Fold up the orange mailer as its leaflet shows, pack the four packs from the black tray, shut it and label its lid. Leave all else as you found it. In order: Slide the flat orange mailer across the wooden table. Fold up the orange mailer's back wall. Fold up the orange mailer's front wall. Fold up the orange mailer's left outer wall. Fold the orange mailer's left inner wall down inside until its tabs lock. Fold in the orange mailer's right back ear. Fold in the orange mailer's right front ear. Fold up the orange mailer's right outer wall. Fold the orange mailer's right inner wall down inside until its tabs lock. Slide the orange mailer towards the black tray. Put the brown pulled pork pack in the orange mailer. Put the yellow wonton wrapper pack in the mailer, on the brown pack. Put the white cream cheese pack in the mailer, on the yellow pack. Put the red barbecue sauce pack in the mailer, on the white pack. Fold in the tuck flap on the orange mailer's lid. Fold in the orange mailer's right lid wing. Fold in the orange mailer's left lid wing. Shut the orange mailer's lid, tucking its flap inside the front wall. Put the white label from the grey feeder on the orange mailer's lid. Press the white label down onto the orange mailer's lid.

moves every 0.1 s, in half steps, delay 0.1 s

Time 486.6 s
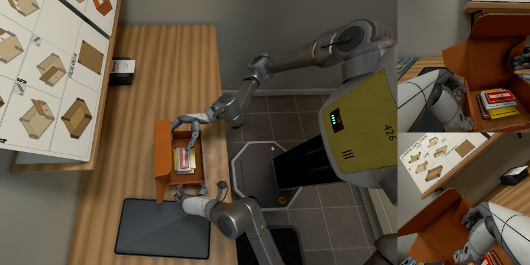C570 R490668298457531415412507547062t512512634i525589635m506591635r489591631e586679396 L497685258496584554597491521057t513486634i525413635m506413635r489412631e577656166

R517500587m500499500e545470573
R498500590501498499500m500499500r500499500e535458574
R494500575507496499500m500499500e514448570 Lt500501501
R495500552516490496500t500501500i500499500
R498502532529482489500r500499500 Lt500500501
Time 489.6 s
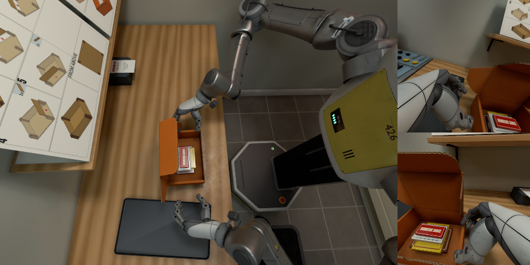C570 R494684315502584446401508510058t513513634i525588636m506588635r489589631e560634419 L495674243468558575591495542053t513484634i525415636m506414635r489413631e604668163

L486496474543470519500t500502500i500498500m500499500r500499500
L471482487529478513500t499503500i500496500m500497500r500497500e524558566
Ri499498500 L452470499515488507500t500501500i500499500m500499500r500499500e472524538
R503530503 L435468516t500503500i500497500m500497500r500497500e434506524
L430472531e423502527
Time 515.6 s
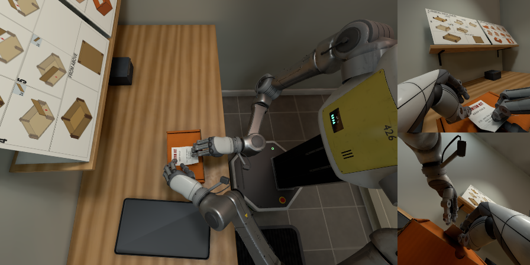C570 R502681289416554495447416496000t518545634i524558635m506557635r489552631e591691372 L485678280480576562589540480016t516465634i525434635m506434635r489432631e575669180

Rt496509496r500501500 L501518535
Rt496509496 L502522517
Rt496509497 L503522506
Rt496509497r500499500 L503518500
Rt498505498i500498499m500498499r500499500 L501516499
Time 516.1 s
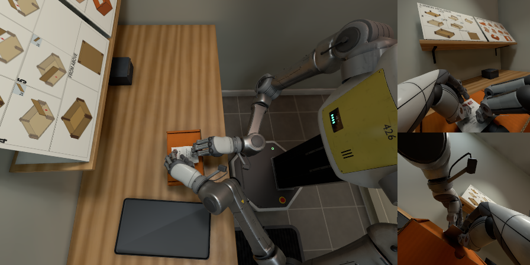C570 R502681289416554495447416496000t518545633i524557634m506557635r489553631e591691372 L485683287480576562589540480013t516463633i525434635m506434635r489432631e576673186

Rt500501500i500501500m500499500r500500499
Rt500500499m500501500r500501500 L500512500t499505502
R500498500i500501500r500502500 Lt499506502r499502501
Rt500499500i500501500 Lt499507502
Rt500499500i500502500m500501500r500502500 Lt498508502
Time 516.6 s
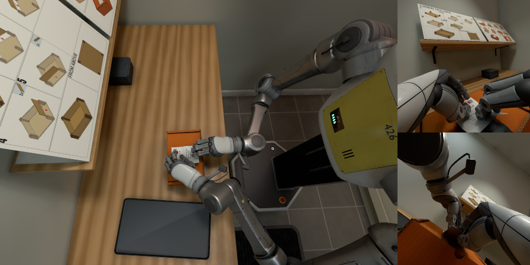C570 R502681289416554495447416496000t517544633i524559634m507558635r489554631e591691372 L485683286479576562589541479012t517462633i525434635m506434635r489432631e576673186

R500498500t499497500i500504500m500503500r500504500 Lt498509502
R499496501t499496500m500504500r500504500
R497494500i500502500 Lt498510502
R497492500t499493500i500504500m500506500r500507501
R496492499t499493501i500504501r500507501 Lt498511502
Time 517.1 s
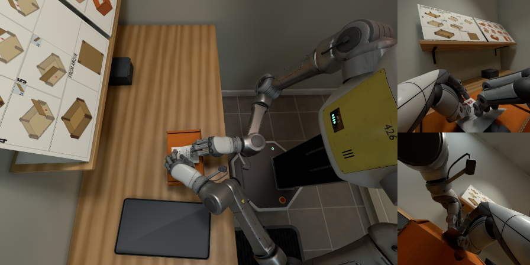C570 R501681288416554495447416496007t517539633i524563634m507563635r489558631e590691372 L485683286479576562589541479012t517462634i525434635m506434635r489433631e576673186

R494490500t498490501i500506501m500507501r500509500 Lt498512502
R494492500m500503501r500507500 Lr499501500
R494492500t498490500i501506500m500505500r500508500 Lt498513502
R496494501t499494500i501503500m500502500r500504500
R497494500t499492500i500505500m500505500r500506500e489496503 Lt498514502
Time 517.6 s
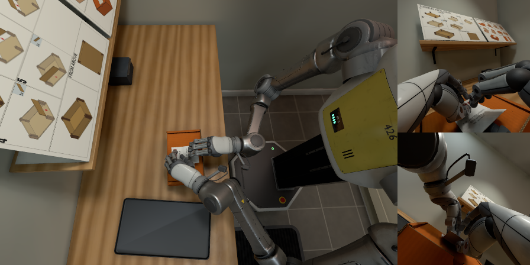C570 R500679288416554495447416496028t515527634i525571635m507571635r489572631e589691371 L485683287479576562589541479013t516463634i525434635m506434635r489433631e576673186

R497494500t499495500i500503500r500503500
Rt499495500i500504500m500505500r500504500 Lt497515502
Lt497515503
Rr500502500
Rt500500501 Lt497516503
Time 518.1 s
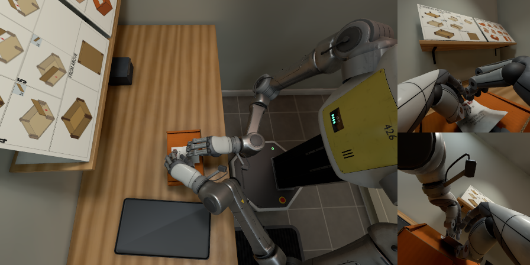C570 R500678288416554495447416496041t514520634i525576635m507577635r489577631e588690371 L485683287479576562589541479013t516463634i525434635m506434635r488434631e575673186

Rt500501500
R504498501t500502500 Lt497517502
R508498503t500503500 Lt497518502
R518498502 Lr500499500
R532498502t500502500
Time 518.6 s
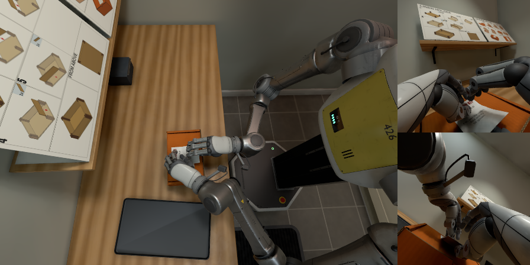C570 R500678288416554495447416496038t514523634i525577635m507577635r489578631e589691371 L485683287479576562589541479014t516464634i525434635m506434635r488434631e575673186

R535496502t500501499 Lt497517503
R524496502t500501499
Lt499504501i499501500m500501500r500503500
Lt499505501i500499500m501500500r501500500
Lt499506501m500499500
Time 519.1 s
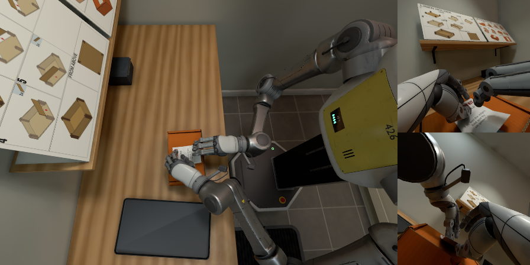C570 R505678288416553495447415496036t514525634i525577635m507577635r489578631e592692372 L485683287480576562589540480013t516464634i525434635m506434635r488434631e575673186

Li500499500m500499500r500499500
Lt499508502
R499500501 Lt498509502
hold
L497514500t498510502
hold
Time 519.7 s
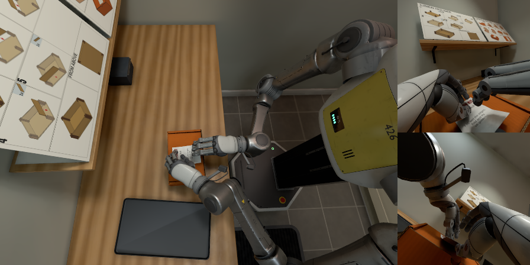C570 R505678288416554495447416496036t514525634i525577635m507577635r489578631e592692372 L485683287480576562589540480014t516463634i525433635m507433635r489433631e575673186

hold
Lt498511502
R507498502500500497500t499496500i500504500m500504500r500504500
R518496502500500489500
R525498501500502480500 Lt498512503
R524504499502502473500t499496500i500504500m500503500r500504500 Lt499503501i500501500m500501500
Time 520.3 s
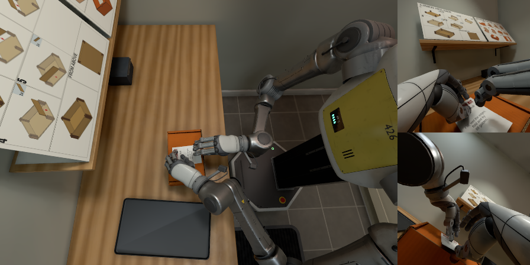C570 R508678288420560495440420496044t514521634i525580635m507581635r489581631e594693370 L485683287480576562589540480014t516464634i525433635m507433635r489433631e575673186

R520518498502500468500r500503500e512508475 Lt500496499i500504499m500502499r500506500
R514534495502500468500t499495500i500505500m500504500r500504500e507506479 Lt500497499i500503499
R507544496502500476500t500498500i500502500m500502500r500502500 Lt500499500i500501500
R496548499502500487500t500497500i500503500m500503500r500503500 Li500499500
R490544501500500494500 Lt500499500m500499501
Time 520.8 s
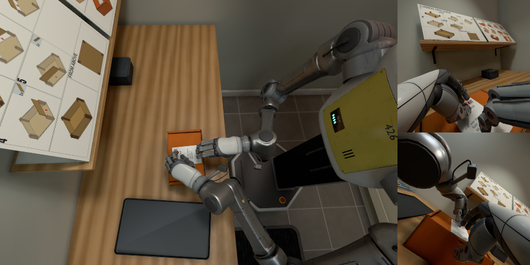C570 R511687287435576497424435495053t513516634i525586635m507585635r489586631e597694366 L485683287479576562589541480012t516463634i525436635m507435634r489434632e576673186

R493534501i500501500 Lt499500500i500498501
R499520501 Lt500501500i500498501
R500510500
R499504501m500497500 Lr500504499
R499494501m500496500
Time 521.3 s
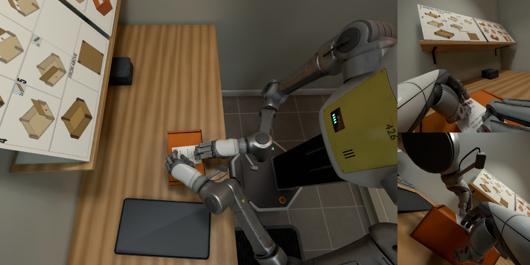C570 R511691287435576496424435495058t513515634i525588635m507590635r489587631e599694367 L485683287479576562589541479014t516464634i525434636m507434635r489434632e576673186

R508486500t500502500m500499500r500496500 Lt500502501
R528480501t500507500i500497500m500499500e508502500
R544488502t501510500i499495500m500499500r500496500e521504507
R547506505500500503500t501510499i499495500m500498500e531504515 Lr499501500
R534528506500500508500t500499500i500498500m500497500r500498500e531502520
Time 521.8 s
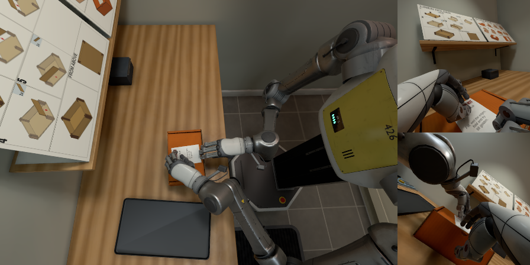C570 R518689288436576496424435495044t514524634i524583635m507587635r489583631e603695368 L485683287479576562589541479013t516463634i525434636m507434635r489435632e576673186

R514546506500500511500i501499500m500495500r500499500e521500522
R497544503500500508500t499498500i500499500m500499500e507498516 L507514502r499501500
R489526500t500506500i500497500 L518514502
R490508501t500499500i499500500m499500500 L537514504r499501500
R493504501500500500500i500501500m500500501 L555512505r500502499e534516492
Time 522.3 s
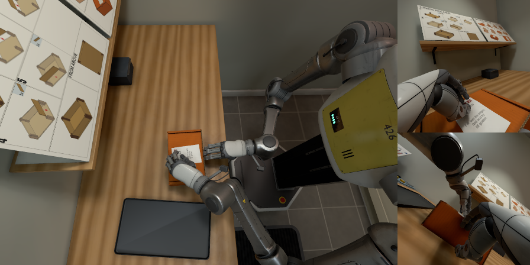C570 R519697288430572496428430495040t514524634i524580635m506581634r489582631e605695371 L488684286478576561589542479010t517460633i525434636m507434635r489428633e578674186

L561510505t499505501r500505498
Rm500501502 L555510505
L541502505
Rm500503501 L523492503
R508498503t500498500i501502500m500505501r500501500 L508478500t499507501i500497500m500497500r500500499
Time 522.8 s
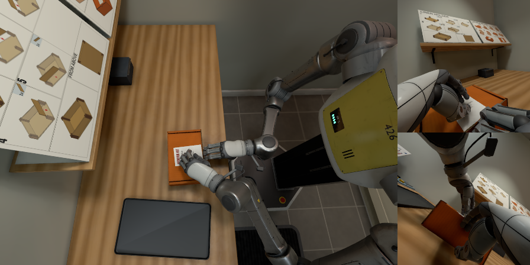C570 R518697288430571496429430495044t514520634i525581635m506580635r489582631e605695371 L500683287479576561589541480012t516462634i525434636m507434635r489432631e585678184

R531488503i500502500m500505501 L504466499501502499500t499507501i500496500m500496500r500497500
R547478508t499497500i500503500m500504500r500503500 L504462496t499504500i500498500m500497500r500498500
R544474516t499497500i500503500r500503500 L506464494t499505500i500496500m500496500r500496500
R533472526r500503500 L506468489t500502500i500498500m500498500r500498500
R528472534t499496500i500504500m500503499r500504500e515494530 L505472485t499505500i500495500m500495500r500495500
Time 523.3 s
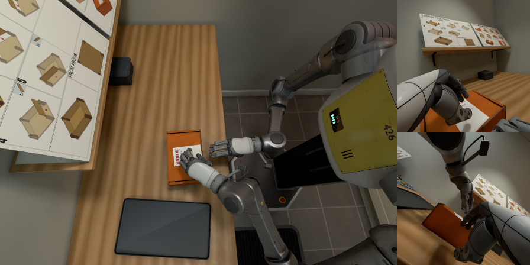C570 R527692291431572496428431495053t513516634i525585635m506586636r489586631e611695374 L500675286480576562589540479026t515471634i525428635m507428635r489428631e582674181

R526474539t500497500i500503500e513490537 L506476480t500502500i500498500m500498500r500498500
R525472540t499495500i500505500m500504500r500505500 L509476478t499504500i500495500m500495500r500495500
R523474541t500498500i500502500m500502500r500502500 L510478471t500501500i500498500m500499500r500498500
R520476541t499496500i500504500m500504500r500504500 L512478466t499504500i500496500m500496500r500496500
R516478537t500498500i500502500m500502500r500502500 L513480462t500502500i500499500m500498500r500499500
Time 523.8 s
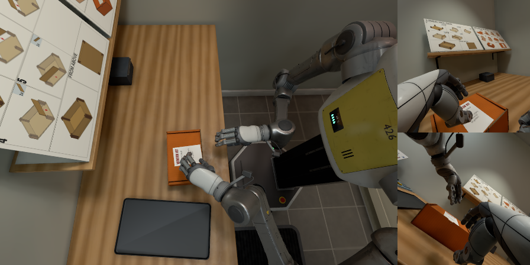C570 R533685302431572496428431495063t512511634i525591635m506591635r489591632e616692383 L502669279480576562589540479035t514475634i525423636m507423635r489423631e583669174

R512482530t499495500i500505500m500505500r500505500 L514482459t499505500i500496500m500495500r500496500e515470458
R509488521t499495500i500504500m500505500r500505500 L515488455t500502500i500499500m500499500r500498500e519468454
R504494513 L517488451t499505500i500496500m500496500r500496500e526468452
L518490447t500502500i500498500m500499500r500498500e533466454
R501498501i500501500 L519494445t499504500i500495500m500496500r500496500e539464451
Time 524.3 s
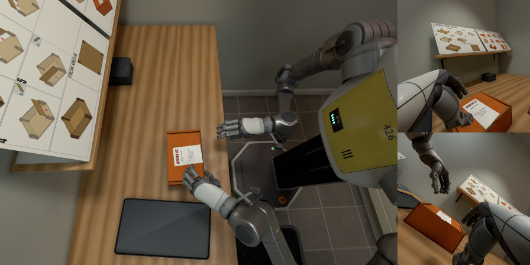C570 R534683307431572496428431495074t511506634i525596635m506597635r489597632e618691388 L506666266480576562589540479046t514480634i525419636m507418635r489418631e590661162

L515496455t499506500i500493500m500493500r500493500
L509498478t498509500i500491500m500490500r500491500
Lt498511500i500490500m500489500r500490500
Li500492500r500492500
Li500496500
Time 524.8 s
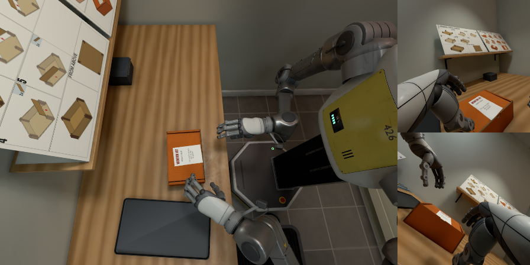C570 R534683307431572496428431495075t511505634i525596635m506597635r489597632e618691387 L507665260480576562589540479071t511492634i525405636m507405636r489405631e594657157

hold
hold
R504498501
R504498501
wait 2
L490500507t500499500i500502500m500504500r500504500
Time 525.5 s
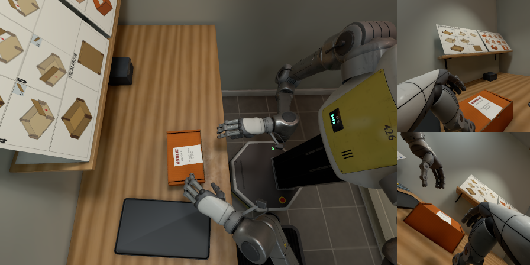C570 R535683307431572496428431495075t511505634i525596635m506597635r489597632e618691387 L507665260480576562589540479073t511494634i525404636m507404636r489403631e594657157

L479500512t501496500i500506500m500505500r500505500
R501500501 L474500516500498500500t501492500i500509500m500505500r500505500
L477502519t502491500i500504500m500506500r500506500
L480504522t502491500i500504500m500505500r500505500
L480504525t501492500i500506500m500506500r500506500
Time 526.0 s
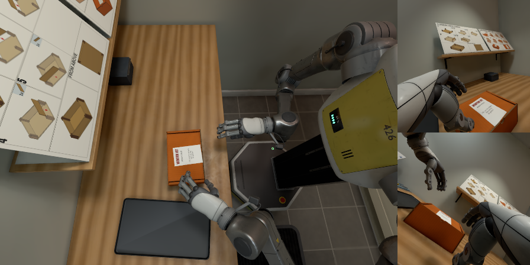C570 R534683307431572496428431495075t511505634i525596635m506597635r489597632e618691387 L502666264480576562589540480057t513485634i525412636m507412636r489411631e588659161

L480506525t501496500i500509500m500505500r500505500
L480508528t501497500i500505500m500506500r500506500
L482510531499498501500t501497500i500506500m500506500r500507500
L484512532t501495500i500506500m500506500
L484512535t501492500i500506500m500506500r500505500
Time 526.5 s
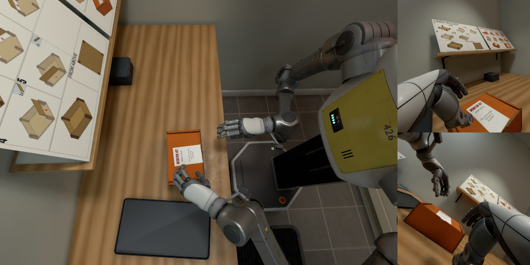C570 R534683307431572496428431495075t511505634i525596635m506597635r489597632e618691387 L496669271479576562589540480040t514478634i525422636m507421636r489421631e582664169

L484514535t501495500i500506500m500506500r500506500
L484516535t501496500i500506500m500506500r500508500
L485518536t501496500i500506500m500506500r500505500
L486524541t501496500m500505500r500505500
L488532542t501495500
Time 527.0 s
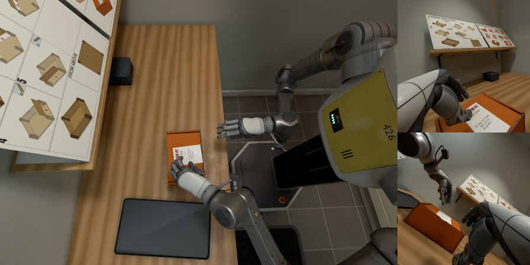C570 R535683307431572496428431495075t511505634i525596635m506597635r489597632e619691387 L491673280479576561589540480022t515470634i525432636m507431636r489430631e578670179

L491542537t500497499i500502499m500502499
L494548528t501493498i499504499m500503499e506524533
L498540516t500499500i500499500m499500500
L501526504m500499501
L503516500i501498500m500499500
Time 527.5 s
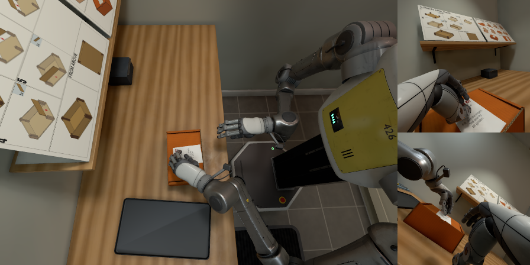C570 R535683307431572496428431495075t511505634i525596635m506597635r489597632e619691388 L489683287479576562589541480012t517462633i525434635m506434635r489432631e579675186

Lt499505502
L500514500t499507502
L500512500t498508502r499503500
L500504500t498510502
L500492500t498513502i500498500m500498500r499501500
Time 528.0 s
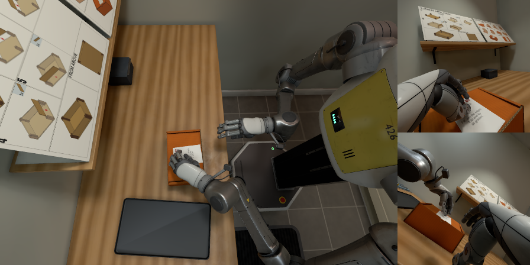C570 R535683307431572496428431495075t511505634i525596635m506597635r489597632e618691388 L489683287478576562589541480011t517460633i525433635m506434635r489431631e579675186

L501478499t497515502i500496500m500496500r499499500
L504466499i500498500m500498500r500498500
L507462496t499508500i500496500m500496500r501495500
L507464490t500498499i500498500r501497500
L510466485t500499499i500495500m500495500r500495500
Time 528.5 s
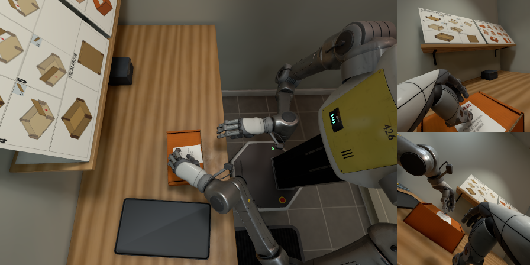C570 R535683307431572496428431495075t511505634i525596635m506597635r489597632e619691388 L489677287479576561589540481031t514476635i525429635m506429635r489428631e576672184

L515470480t500498499i500497500m500497500r500497500
L517472475t500502500i500495500m500495500r500495500
L522474471t500501500i500498500m500498500r500497500
L523476467t499504500i500495500m500495500r500495500
L525476462t500502500i499498500m500498500r500498500
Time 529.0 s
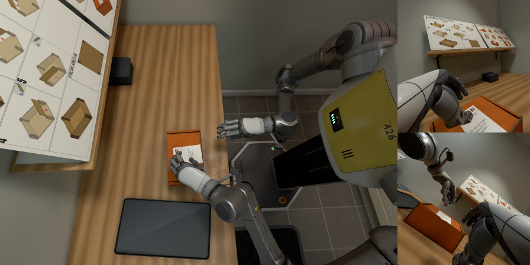C570 R535683307431572496428431495075t511505634i525596635m506597635r489597632e619691388 L493670280479576561589540481036t514475634i525423635m506423635r489422631e579668176

L526478458t499505500i499496500m500496500r500496500e521472452
L531480454t500502500i500499500m500499500r500499500e528470448
L535484450t499505500i500496500m500496500r500496500e536470448
L536486446t500501500i500498500m500498500r500498500e543470447
L538490441t499504500i500495500m500495500r500495500e549466444
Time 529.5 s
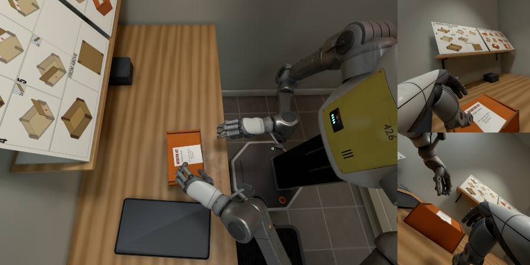C570 R534683307431572496428431495075t511505634i525596635m506597635r489597632e619691388 L501665268479576561589540481047t513481634i525418635m507418635r489417631e588661163

L536492443t499506500i500493500m500493500r500493500e551464449
L525496465t498509500i500491500m500491500r500491500e533476468
L510498487t498510500i500490500m500490500r500490500
L501500501
hold
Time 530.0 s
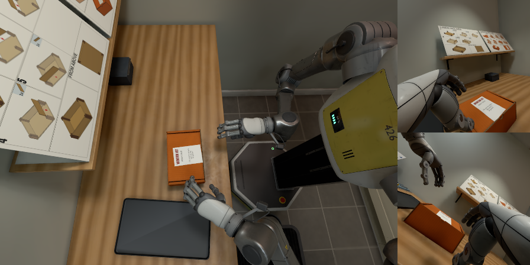C570 R535683307431572496428431495075t511505634i525596635m506597635r489597632e618691388 L507664258479576562589541481070t512492634i525406635m507406635r489405632e595656156

hold
hold
hold
hold
hold
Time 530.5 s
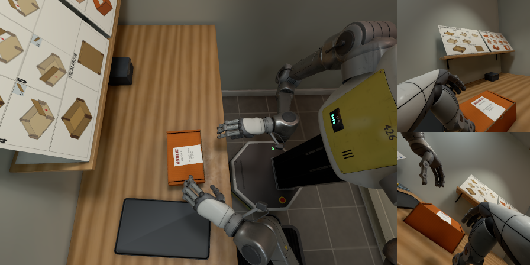C570 R535683307431572496428431495075t511505634i525596635m506597635r489597632e619691388 L507664258479576561589540481074t511494634i525404635m507404635r489403632e595656156

hold
hold
hold
hold
hold
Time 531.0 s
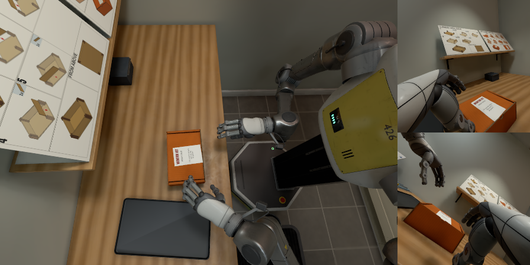C570 R535683307431572496428431495075t511505634i525596635m506597635r489597632e619691387 L507664258479576561589540481074t511494634i525404635m507404635r489403632e595656156

done
